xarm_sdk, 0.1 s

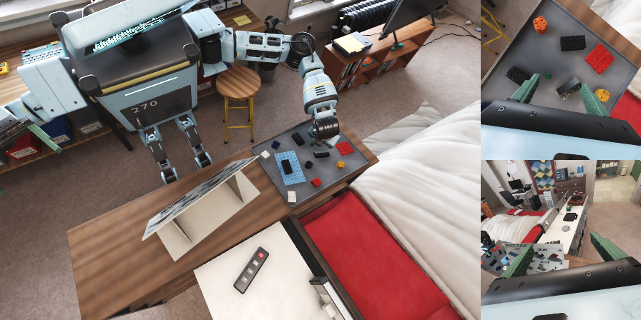R 387 -299 490, 86 39 -34, 42 -91 2, 110. L 469 557 85, -17 40 -90, 92 39 -1, 79. Base. Camera 775 -24 896, -42 24 -87, 48 88 1
right.set_servo_cartesian([387.1, -299.4, 490.3, 176.1, -69.9, 28.5])
right.set_gripper_position(850)
left.set_servo_cartesian([469.4, 556.9, 85.5, -179.6, -25.8, 112.7])
left.set_gripper_position(613)
base.move(0.0, 0.0, 0.0)

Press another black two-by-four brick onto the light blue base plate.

right.set_servo_cartesian([387.1, -299.0, 490.2, 176.1, -69.9, 28.5])
left.set_servo_cartesian([465.9, 598.4, 87.4, -179.7, -26.3, 121.7])
